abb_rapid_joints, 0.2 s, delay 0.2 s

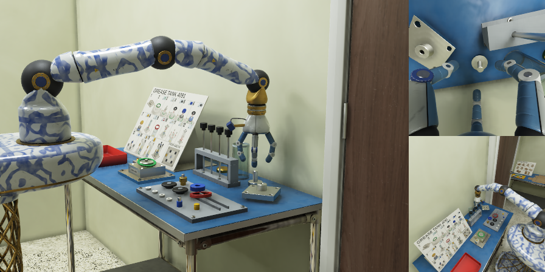R joints 19 72 17 43 -16 67 -57, 684 -145 78, 0 2 -100, 64 77 1, 75, tips 0 -46 147, 39 23 147, -39 23 147. Torso joints 581. Base. Camera -327 -1491 472, 51 84 -19, 85 -52 0
MoveAbsJ [19.5,71.8,17.0,42.6,-16.5,67.5,-57.5], vmax, fine, tool0;
g_MoveTo 75.1;
Set_thumb [0.0,-45.6,146.6];
Set_index [39.3,22.8,146.6];
Set_middle [-39.5,22.8,146.6];
Set_torso [581.5];
Set_base [0.0,0.0,0.0];

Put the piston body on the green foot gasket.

MoveAbsJ [19.3,72.6,17.1,42.7,-16.6,66.1,-58.1], vmax, fine, tool0;
g_MoveTo 75.3;
Set_thumb [0.0,-45.3,146.6];
Set_index [39.0,22.6,146.7];
Set_middle [-39.7,23.0,146.6];
Set_base [0.0,0.1,0.0];
